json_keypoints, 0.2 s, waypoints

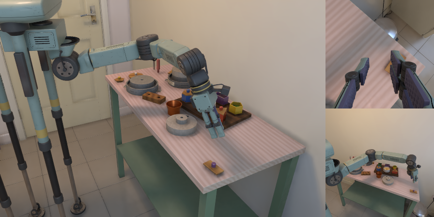R 768 -437 135, 38 -21 -90, -48 -88 1, 36. Base. Camera 475 -1202 650, 12 87 -48, 99 -14 0
{"arm": {"points": [723.0, -412.0, 243.2, 781.7, -413.0, 134.9, 755.0, -461.8, 135.2]}, "base": [0.0, 0.0, 0.000]}

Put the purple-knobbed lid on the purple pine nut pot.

{"arm": {"points": [708.2, -446.9, 210.5, 767.6, -447.6, 102.6, 741.4, -496.8, 102.8]}, "base": [0.0, -0.2, 0.000]}
